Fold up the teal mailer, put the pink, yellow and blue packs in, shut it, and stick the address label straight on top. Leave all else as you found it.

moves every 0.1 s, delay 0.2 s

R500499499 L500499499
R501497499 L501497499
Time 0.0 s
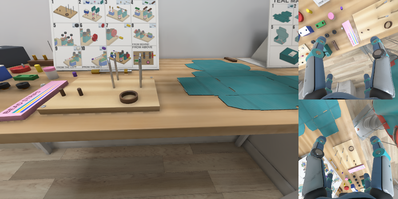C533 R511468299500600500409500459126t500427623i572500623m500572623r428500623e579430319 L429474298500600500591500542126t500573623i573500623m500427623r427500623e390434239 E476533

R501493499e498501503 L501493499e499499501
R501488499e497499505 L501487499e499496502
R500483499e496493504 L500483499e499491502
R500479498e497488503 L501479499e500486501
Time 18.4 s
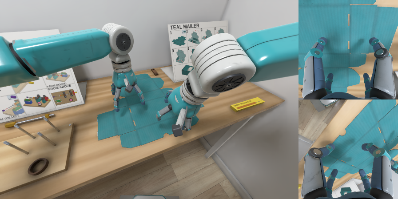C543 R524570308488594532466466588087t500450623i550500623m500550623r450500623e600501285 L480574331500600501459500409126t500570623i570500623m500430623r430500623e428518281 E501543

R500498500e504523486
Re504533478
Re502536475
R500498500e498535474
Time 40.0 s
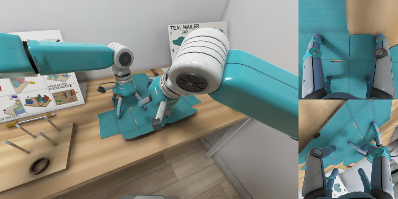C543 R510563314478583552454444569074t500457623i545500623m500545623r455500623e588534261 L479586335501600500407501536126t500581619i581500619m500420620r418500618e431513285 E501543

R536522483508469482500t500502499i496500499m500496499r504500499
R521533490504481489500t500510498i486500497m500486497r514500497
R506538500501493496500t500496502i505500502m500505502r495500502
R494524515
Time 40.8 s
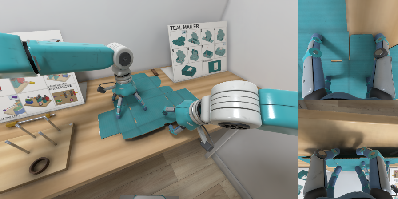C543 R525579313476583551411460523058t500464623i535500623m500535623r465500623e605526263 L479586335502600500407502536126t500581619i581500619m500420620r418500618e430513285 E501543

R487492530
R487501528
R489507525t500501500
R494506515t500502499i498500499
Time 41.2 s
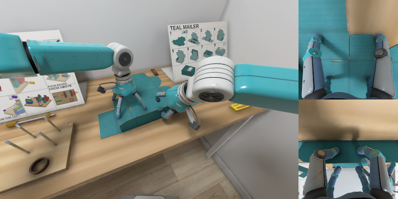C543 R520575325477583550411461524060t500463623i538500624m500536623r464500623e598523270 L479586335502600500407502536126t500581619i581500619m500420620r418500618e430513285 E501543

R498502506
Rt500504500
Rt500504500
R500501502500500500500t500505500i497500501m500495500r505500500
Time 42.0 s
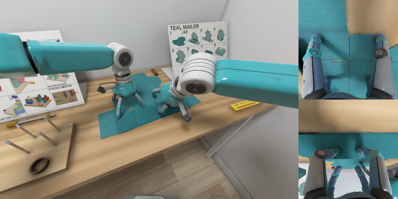C543 R518575328479586547410464526053t500466623i533500623m500532623r468500623e595521274 L479586335502600500407502536126t500581619i581500619m500420620r418500618e430513285 E501543

R503502489487500493500t500505500i495500500m500494500r506500500
R501506491486500494500t500505500i499500500m500494500r506500500
R500509493487500494500t500505500i501500500m500494500r506500500
R499509495489500495500t500505500i502500500m500494500r506500500
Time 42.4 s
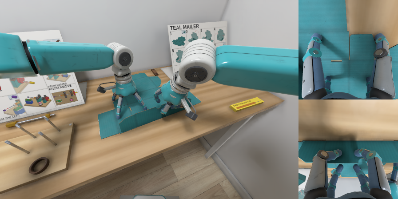C543 R520575322487594530408477531041t500472623i528500623m500525623r475500623e593518277 L479586335502600500407502536126t500581619i582500619m500420620r418500618e430513285 E501543

R499509497491500496500t500499500m500494500r506500500
R499509499493500497500m500494500r506500500
R499509499494499497500m500494500r506500500
R498509499494500497500m500494500r506500500
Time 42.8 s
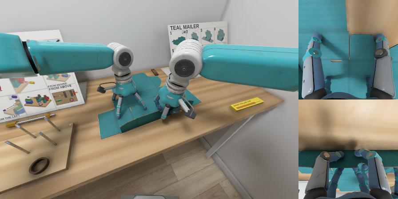C543 R520579319493598516407487534031t500475623i529500623m500520624r480500624e588517279 L479586335502600500407502536126t500581619i582500619m500420620r418500618e430513285 E501543

R498509500494500498500m500494499r506500499
R499508500495500498500m500494499r507500499
R500504500m500494500r506500500
Rm500495500r505500500
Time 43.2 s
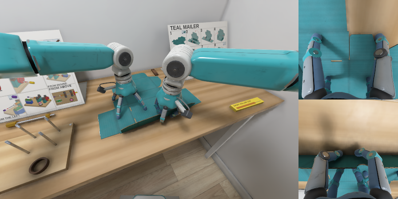C543 R519583318497600507406494534027t500473623i530500623m500513624r487500624e583518280 L479586335502600500407502536126t500581619i582500619m500420620r418500618e430513285 E501543

R500500501m500495500r506500500
Rt500501500i498500500m500497499r503500499
Rt500506498i491500498m500491495r509500495
Rt500503500i497500500m500495499r504500499
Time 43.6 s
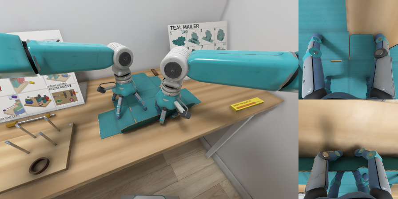C543 R519584318498600505406496535022t500473623i530500623m500508624r493500624e582518280 L479586335502600500407501536126t500581619i582500619m500420620r418500618e430513285 E501543

Rt500504500i495500500
Rt500503501i497500501
Rt500504500i496500500
Rt500505500i495500500
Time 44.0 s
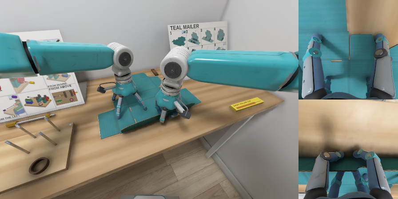C543 R519584318498600505406496535017t500477623i524500623m500507625r493500625e582518280 L479586335502600500407502536126t500581619i582500619m500420620r418500618e430513285 E501543

Rt500505500i495500500
Rt500505500i495500500m500496498
R500500501t500499500i495500500
Ri494500500
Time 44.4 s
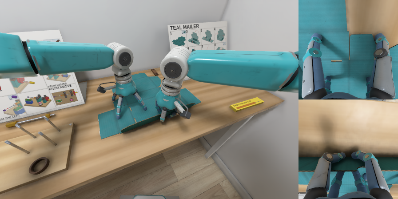C543 R519584318498600505406496535012t500482623i519500623m500507625r493500625e582518280 L479586335502600500407501536126t500581619i582500619m500420620r418500618e430513285 E501543

Rt500502499i498500499m500495497r505500497
Rt500507497i494500496m500489494r511500494
Rt500509497i491500495m500486492r514500492
Rt500505498i493500497m500488494r512500494
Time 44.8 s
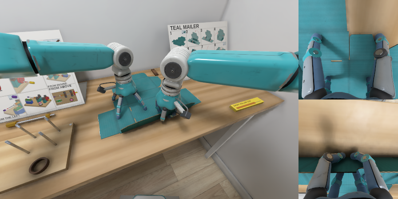C543 R519584318498600505406496535011t500483623i516500624m500507625r494500625e582518280 L479586335502600500407501536126t500581619i582500619m500420620r418500618e430513285 E501543

Rt500504499i494500497m500487493r512500493
Rt500504498i494500497m500486492r514500492
Rt500505498i493500497m500484491r515500491
Ri493500497
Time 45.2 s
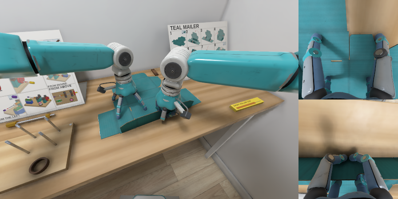C543 R519584318498600505406496535006t500487622i513500621m500506625r494500624e582518280 L479586335502600500407502536126t500581619i582500619m500420620r418500618e430513285 E501543

Rr516500491
hold
hold
hold
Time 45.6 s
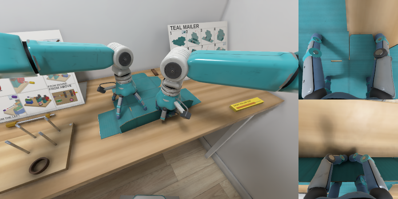C543 R519584318498600505406496535004t500488621i511500621m500506625r494500624e582518280 L479586335502600500407502536126t500581619i582500619m500420620r418500618e430513285 E501543

Rr516500491
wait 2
Rt500504498i494501497 L500507495t500486504i483500504m500516503r518500505
Ri494501497 L500497495t500480504i479500504m500519503r522500505
Rt500505498i494501497m500483491r517500491 L500488496t500483503r521500504
Rt500506497i492501496m500481489r518500489 L499482497500499501500t500499502i485500501m500515501r518500502
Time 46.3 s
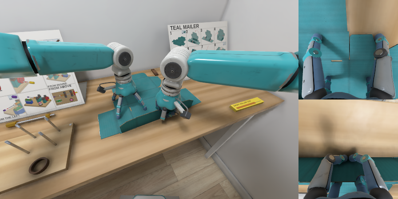C543 R519584318498600505406496535004t500488621i511500621m500506625r495500625e582518279 L479585334501600499407501536126t500577620i576500621m500425621r423500620e429513285 E501543

R499499496500501500500t500506496i491501495m500480487r520500487 L498483498500494498500i487500500m500513500r514500500
R498500493499503500500i490501495m500479487r521500487 L494491499500488497500i487500500m500512500r513500500
R498500489499505500500t500503499i495501498m500484491r516500491 L491496500500485496500i487500500m500512500r513500500
R497499486500506500500t500502499i496501498 L491497500500485496500i487500501m500513501r513500501
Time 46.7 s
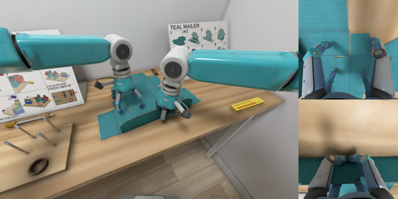C543 R519584317498600505407496536003t500490621i511500621m500506625r495500625e582518279 L478580333502600499405502530113t500572623i555500623m500445623r446500623e425513284 E501543

R498499484500507500500i496501498 L490497499500484496500i488500500m500512500r512500500
R498499485500507500500i495501498 L491496499500484496500t500493501i493500499m500507499r507500499
R498499488500505500500i495501497 L491497499500485496500t500479502i480500495m500519495r519500495
R498499491500504500500i495501497 L492497500500485496500t500490499i497500500m500503500r502500500
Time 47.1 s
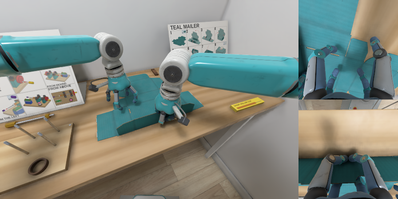C543 R518584311498600505411496545003t500489621i511500621m500506625r494500625e583521276 L474579333508600500401508507099t500572623i540500623m500459623r461500623e419515282 E501543

Ri495502497 L491497500500485496500t500489498
Ri495502498 L491498499500485496500t500487498m500495502
Ri495502498 L493502499500488497500t500484500r497500501
Ri495502498 L495505499501492498500t500487500
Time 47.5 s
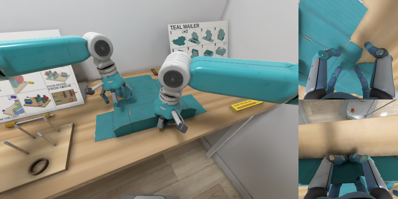C543 R518584308498600505413496549003t500489621i511500621m500506625r494500625e583522275 L470578333514599503402514484076t500555623i534500623m500465623r466500622e413517278 E501543

Ri495502497 L498504499501496498500t500497499i495500499m500505499r505500499
Ri495502497 L500501499500499499500t500489498i481500495m500519495r519500495
Ri495502497 Lt500498500i499500500m500502500r501500500
Ri495502498 L500499499t500489498i493500498m500507498r507500498
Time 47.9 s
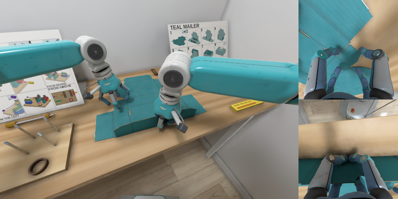C543 R518584308498600505413496549003t500489621i511500621m500506625r494500625e583521275 L469580333517598505405518474061t500541623i533500622m500467622r467500622e412519277 E501543

Ri495502498 Lt500501501i511500502m500489502r489500502
Ri495502498 Li509500502
R500499498i495502497
R500499497t501503498i495502497 Lr496500501
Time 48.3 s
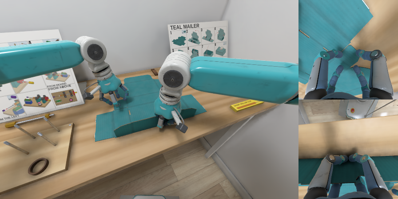C543 R518584308498600505413496549003t500489621i511500621m500506625r494500625e583521275 L469580333517598505405518474050t500534622i530500622m500470622r470500622e412518277 E501543

Ri495503497
Ri495503498
Ri495503498
Ri495503498
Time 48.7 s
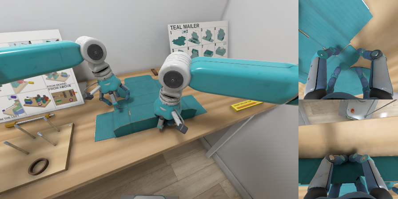C543 R518584308498600505413496549003t500489621i511500621m500506625r494500625e584522275 L469580333517598505405517474059t500536623i536500623m500464623r463500623e412518277 E501543

R500500499i495503498
R500505499i495503498
R500509499t501504498i494503497m500483490r517500490
R500511499t501505498i493503496m500481489r518500489 L500499500
R500513499i490500494m500480488r520500488
R500514499t500506497i489500494m500479487r521500487
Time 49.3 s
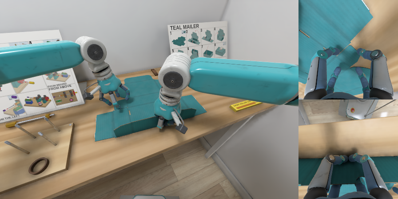C543 R517585309498600506413496549003t500490620i511500621m500506625r495500625e583522276 L468580333517598505405517474059t500536623i536500623m500464623r463500623e412519277 E501543

R500515498
hold
hold
hold
L500500501
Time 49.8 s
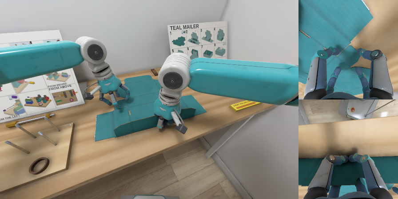C543 R517585309498600506413495548002t500490620i511500621m500505625r495500625e583522276 L468580334517598505405517474059t500536623i536500623m500464623r463500623e412519277 E501543

L500503501500499500500
L500505501500498499500
L500506501500497499500
L500505501500498499500
L500504501
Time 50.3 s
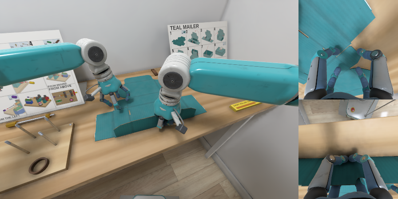C543 R517584309498600506413495548002t500490620i511500621m500505625r495500625e583522276 L469582334517598506406518472059t500536623i536500623m500464623r463500623e412520277 E501543

L499504501
L499505501
L500500501
hold
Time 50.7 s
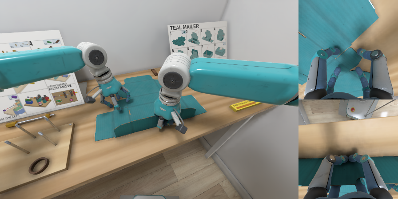C543 R517585309498600506413495548002t500490620i511500621m500505625r495500625e583522276 L469583334518598506406519471059t500536623i536500623m500464623r463500623e413520276 E501543

hold
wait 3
L501500503
L504501505499500499500
L506501505
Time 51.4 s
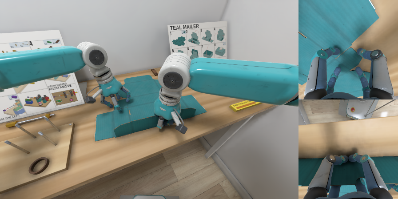C543 R517584309498600506413495548002t500490620i511500621m500505625r495500625e583522276 L469583334518598506406519471059t500537623i536500623m500464623r463500623e413520277 E501543

L506501503t500499500
L506501502t500499500
L506501502
L507501503
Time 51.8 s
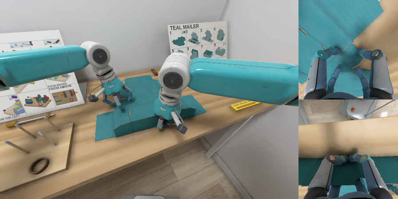C543 R517585309498600506413495548002t500490620i511500621m500505625r495500625e583522276 L471583335518598505406519471060t500537623i536500623m500464623r463500623e416520278 E501543

L507501503t500497500
L506502502t500495500
Lt500492499
Lt500491499
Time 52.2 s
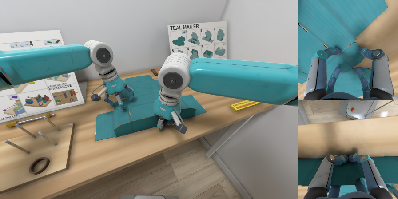C543 R517585309498600506413495548002t500490620i511500621m500505625r495500625e583522276 L473583336517598505406518471064t500542624i536500623m500464623r463500623e417519279 E501543

Lt500490499
Lt500489499
L505502502t500488499
Lt500487498
L505500502t500486498
L505497501t500485498
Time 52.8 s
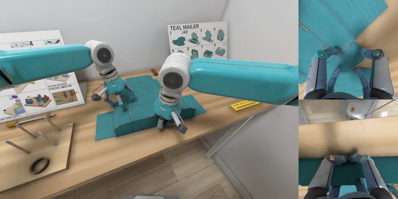C543 R517585309498600506413495549002t500490620i511500621m500505625r495500625e583522276 L473583336517598505406517471064t500541624i536500623m500464623r463500623e418519279 E501543

L506495501
L507494501t500485497
L507492501t500484497
L508491501t500483496
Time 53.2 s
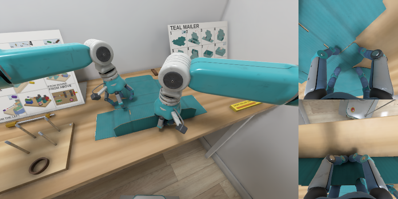C543 R518584309498600506413496549002t500490620i511500621m500505625r495500625e584522276 L473582336517598505406518471063t500540624i536500623m500464623r463500623e417519279 E501543

L509490501
L510489501t500482496
L512488502
L514489503t500482495
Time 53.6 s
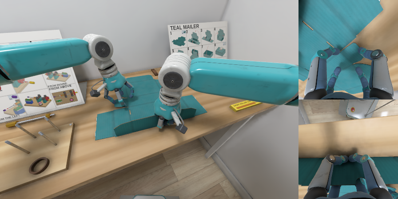C543 R518585309498600506413496549002t500490620i511500621m500505625r495500625e584522276 L473578336517598505406518471062t500539624i536500623m500464623r463500623e417518280 E501543

L516489503t500482495
L517491503t500482495
R500516498 L520493504
L520496504
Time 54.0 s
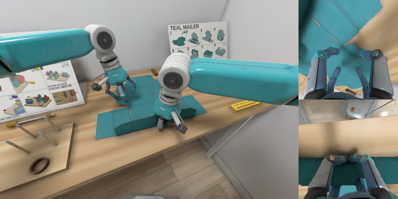C543 R518585309498600507413495549002t500490620i511500621m500505625r495500625e584522276 L477572337516599505406517471057t500534622i536500623m500464623r463500623e419515282 E501543

L516500504t500493499
L510498504t500504503
L501490502t500512504
L494485499500498499500t500513503
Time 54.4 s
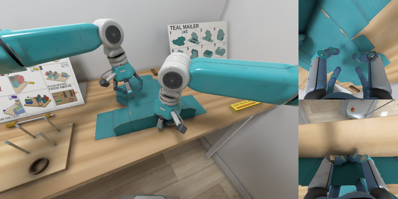C543 R517584309498600506413495549002t500490620i511500621m500505625r495500625e583522276 L483570339518598505406519471045t500522619i536500623m500464623r463500623e424514284 E501543

L490491498500492499500t500510502
L489499498499486498500
L488503498499483498500t500503501
L488503498499482498500
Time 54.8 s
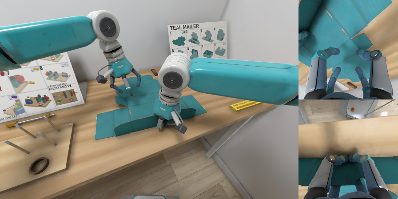C543 R517585309498600506413495549002t500490620i511500621m500505625r495500625e583522276 L480566337519598507410520461058t500535623i536500623m500464623r463500623e419515283 E501543

L489503498499482498500
L489503498498482498500
L488503498499482498500
L489503497499483498500
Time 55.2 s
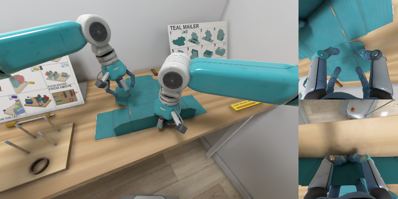C543 R517585309498600506413495549002t500490620i511500621m500505625r495500625e583522276 L475567336520597511425522437059t500536623i536500623m500464623r463500623e415519278 E501543

L489503498499483498500
L489505498499483498500
L489511498499485499500
L490519498499487499500
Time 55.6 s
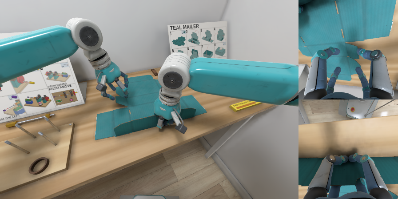C543 R517585309498600506413495549002t500490620i511500621m500505625r495500625e583522276 L470569335520597515445524420059t500536623i536500623m500464623r463500623e411522274 E501543

L493525499499493499500
L496527500
L498518500500500500500
hold
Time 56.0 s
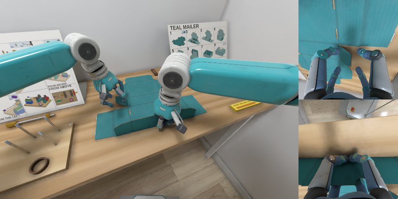C543 R517585309498600506413495549002t500490620i511500621m500505625r495500625e583522276 L467579334519597516456523413059t500536623i536500623m500464623r463500623e411526270 E501543

hold
L500500502
hold
Lt500495500i496500500m500504500r504500500
L503499503t500494500i495500500r505500500
L507499504t500494500i495500500m500504500r505500500
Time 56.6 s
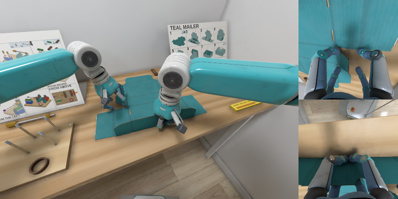C543 R517585309498600506413495549002t500490620i511500621m500505625r495500625e583522276 L467581334519597517456523413059t500536623i536500623m500464623r464500623e411527269 E501543

L508499504500501500500t500494500i495500500m500504500r505500500
L506499504t500494500i495500500m500504500r505500500
L506499504t500494500i495500500m500504500r505500500
L506498504500500501500t500494500i495500500m500504500r505500500
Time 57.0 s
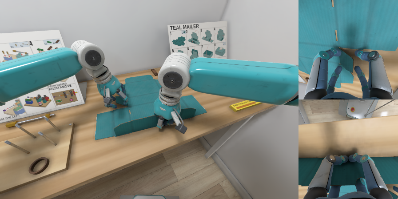C543 R517585309498600506413495549002t500490620i511500621m500505625r495500625e583522276 L470580335519597517455523414046t500528623i530500623m500469623r470500623e414526271 E501543

L506497503t500494500i495500500m500504501r505500500
L505497503501500501500t500494500i495500500m500504501r505500500
L504498503501500502500t500494500i495500500m500505500r505500500
L504498502501500502500t500494500i495500500m500506500r505500500
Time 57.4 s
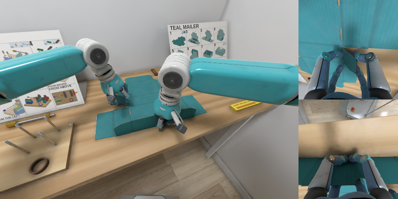C543 R517585309498600506413495549002t500490620i511500621m500505625r495500625e583522276 L472579336518597517455523414034t500521624i524500623m500473623r475500623e416526272 E501543

L505498502501500502500t500494500i495500500m500506500r505500500
L505497502501500501500t500494500i495500500m500506500r505500500
L504497503501500501500t500499500i494500500m500506500r505500500
L504497503502500502500t500501499i494500500m500506500r505500500
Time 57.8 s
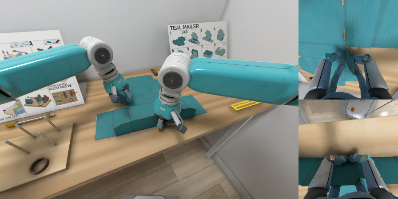C543 R517585309498600506413495549002t500490620i511500621m500505625r495500625e583522276 L474579336515597519454523414021t500514624i519500623m500479624r481500623e418525273 E501543

L504497503t500501499i494500500m500506500r505500500
L504497502501500501500i494500499m500506499r506500499
Li494500500m500506500r506500500
Li494500500m500506500r501500500
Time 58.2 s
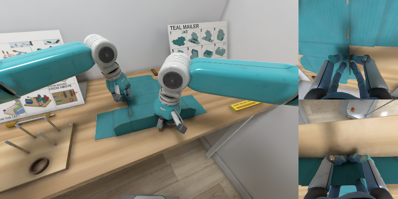C543 R517585309498600506413495549002t500490620i511500621m500505625r495500625e583522276 L476577337513597521453525415015t500514623i512500624m500486624r486500624e419525274 E501543

L500500501i495500500m500506500
Li494500499m500507499r499500499
Lt500498499i495500498m500504498r505500498
Lt500494497i490500494m500510494r512500495
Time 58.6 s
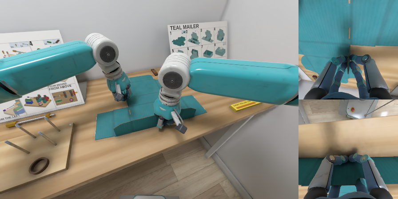C543 R517585309498600506413495549002t500490620i511500621m500505625r495500625e583522276 L477577337512597521453525415009t500514623i507500624m500492624r487500624e420525274 E501543

Lt500494497i490500493m500510493
Lt500496498i491500494m500509494
Lt500496499i489500494m500510494r510500495
Lt500495498i488500493m500511493r512500494
